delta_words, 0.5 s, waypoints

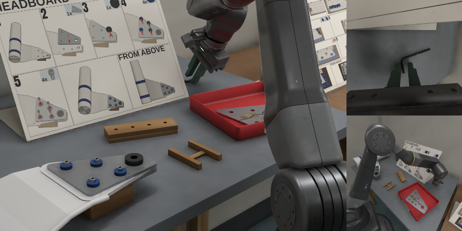R 54 510 1421, -35 85 39, -56 -52 64, 15. Base. Camera 530, 0 40 92, 100 -1 0

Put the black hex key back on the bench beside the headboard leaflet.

R up 30 tipaway 0
